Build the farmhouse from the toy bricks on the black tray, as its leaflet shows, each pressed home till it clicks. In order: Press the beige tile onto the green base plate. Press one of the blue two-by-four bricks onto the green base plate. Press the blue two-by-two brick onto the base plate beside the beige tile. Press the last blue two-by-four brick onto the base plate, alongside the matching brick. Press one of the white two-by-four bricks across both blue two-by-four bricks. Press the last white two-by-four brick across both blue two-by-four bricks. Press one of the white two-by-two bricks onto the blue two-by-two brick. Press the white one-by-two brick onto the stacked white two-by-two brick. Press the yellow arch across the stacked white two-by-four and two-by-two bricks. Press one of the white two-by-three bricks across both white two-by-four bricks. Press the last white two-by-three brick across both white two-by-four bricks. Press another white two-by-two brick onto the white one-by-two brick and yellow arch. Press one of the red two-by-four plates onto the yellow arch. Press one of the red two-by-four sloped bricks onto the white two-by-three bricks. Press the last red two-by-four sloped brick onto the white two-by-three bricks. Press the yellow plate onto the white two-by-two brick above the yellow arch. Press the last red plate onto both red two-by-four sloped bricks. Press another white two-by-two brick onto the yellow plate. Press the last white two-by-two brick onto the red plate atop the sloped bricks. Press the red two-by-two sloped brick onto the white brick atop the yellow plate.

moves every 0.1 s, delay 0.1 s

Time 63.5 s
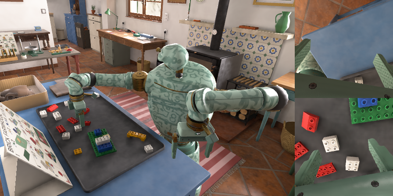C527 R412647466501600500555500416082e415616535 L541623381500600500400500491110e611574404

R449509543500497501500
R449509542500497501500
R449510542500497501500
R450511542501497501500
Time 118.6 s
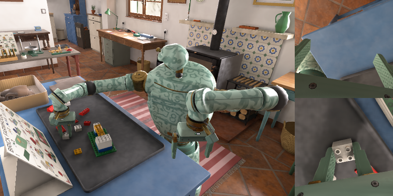C527 R402661450500600500402500478030e415625520 L541624381500600500400500491110e611574404

R531468505500494500500
R545466508500491500500
R555468509500490500500
R559474510501490499500e500471503
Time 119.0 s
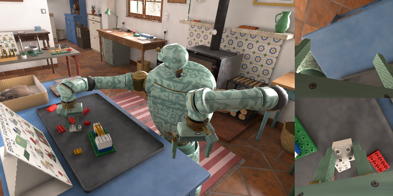C527 R414649453499600499405499470030e415618522 L541623381500600500400500491110e611574404

R554484510501491498500e500475502
R544494509500492498500e500486501
R530504506500494499500
R519508503501496499500
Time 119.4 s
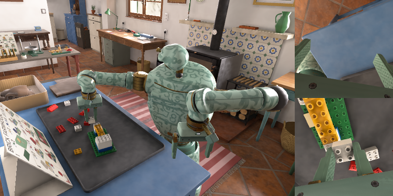C527 R436641458499600499410499457030e414610524 L541624382500600500400500491110e611575404

R510506502
hold
hold
hold
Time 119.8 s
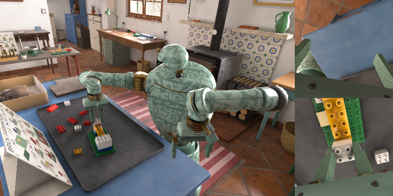C527 R441643459500600500411500454030e414610523 L541623381500600500400500491110e611574404

hold
R500502500
R500502501
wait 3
R500502500
R500504500
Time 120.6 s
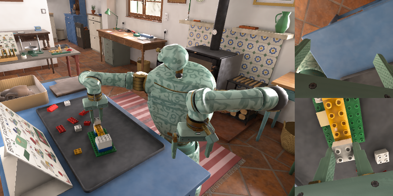C527 R441643459500600500411500454030e414610523 L541623381500600500400500491110e611574404

R500505501
R500505501
R500505500
R500505500
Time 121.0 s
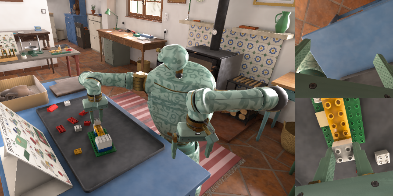C527 R441644459500600500411500454030e414611523 L541623381500600500400500491110e611574404

R500507501
R500510501
R500512501
R500512501501500500500
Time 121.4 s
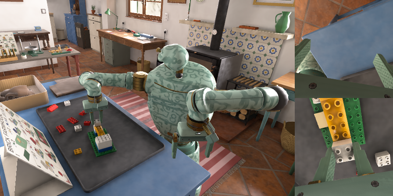C527 R441646459500600500411500454030e414612524 L542623382500600500400500491110e611574404

R500512501
R500511501
R500507501
R500503501
R500502501
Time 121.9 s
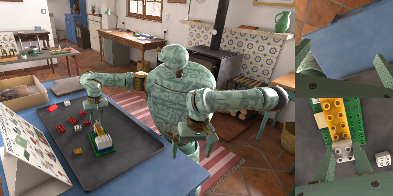C527 R441646459500600500411500454030e414612524 L541624382500600500400500491110e611575404

hold
hold
hold
R500502501500500500510
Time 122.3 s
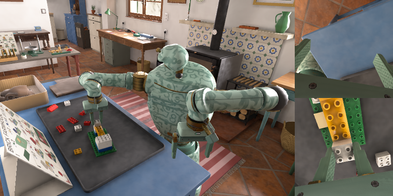C527 R441646459500600500411500454030e414612523 L541623381500600500400500491110e611574404

R500502501500500500508
hold
hold
R501499500
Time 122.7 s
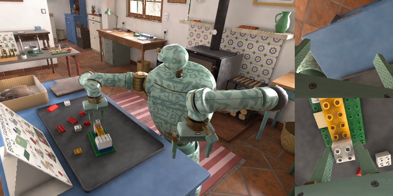C527 R440646459500600500411500454038e414612524 L541623382500600500400500491110e611574404

R501491500
R499483501
R493482502500499500500
R485487504500498500511
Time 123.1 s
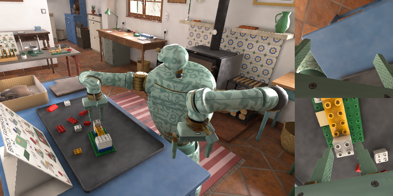C527 R439640459500600500411500454038e414609523 L541623382500600500400500491110e611574404

R470494507500496500500
R456499510500493500500e501497519
R447507512500492500500e502499519
R442514513500493501500e501507515
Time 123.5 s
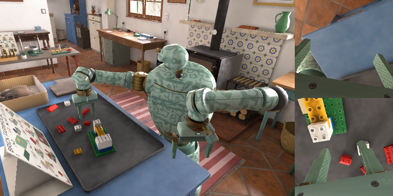C527 R425638461501600500415501447049e414609528 L541623381500600500400500491110e611574404

R440520514500493501500e501511512
R441525513500493501500
R448525512500494501500
R458526511499494501500
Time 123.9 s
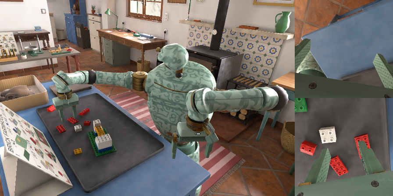C527 R400647465501600500421501439049e415613533 L541623381500600500400500491110e611574404

R471525507499496501500
R482521504500498502500
R492512501500499502500
R498505500
